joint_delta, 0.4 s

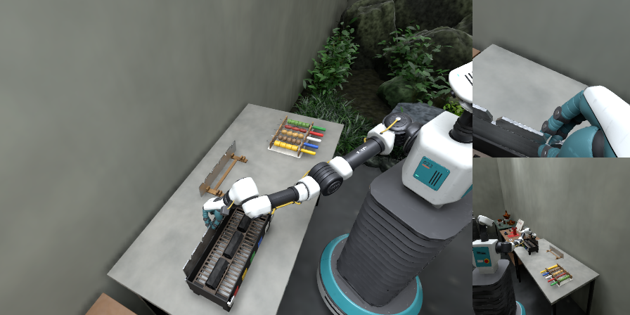R joints 73 5 35 -22 -68 64, 763 -348 170, 29 14 -95, 50 -86 3, 0, tips 15 39 124, 24 52 125, 6 52 125, -9 41 58, -19 37 57. Torso joints 293. Base. Camera 925 181 1030, -35 -63 -69, -84 53 -6

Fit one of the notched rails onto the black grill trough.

R505498479497514509500t503522490i497488495m499490494r500500499l501500500 B500500500
